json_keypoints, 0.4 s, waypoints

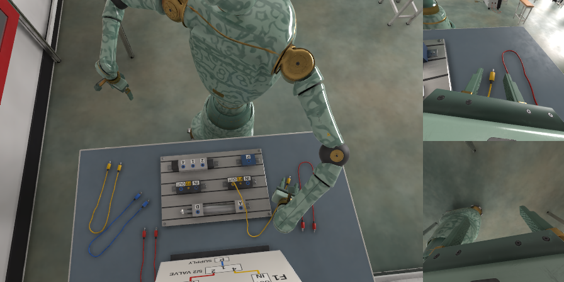R 347 -452 775, 0 0 -100, 0 -100 0, 110. L 305 468 851, -81 -13 -58, -17 99 1, 46. Base. Camera 658 284 1904, -29 -17 -94, -56 83 2
{"right": {"points": [347.4, -451.9, 895.1, 347.2, -387.1, 775.0, 347.4, -517.1, 775.2]}, "left": {"points": [402.2, 483.6, 920.3, 299.8, 499.8, 851.6, 310.9, 435.3, 851.0]}, "base": [0.0, 0.0, 0.000]}

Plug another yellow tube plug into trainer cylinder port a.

{"right": {"points": [347.2, -451.9, 895.2, 347.0, -387.0, 775.2, 347.2, -517.0, 775.3]}, "left": {"points": [402.7, 483.7, 912.6, 299.7, 500.1, 844.9, 310.4, 435.4, 844.6]}, "base": [0.0, 0.1, 0.000]}
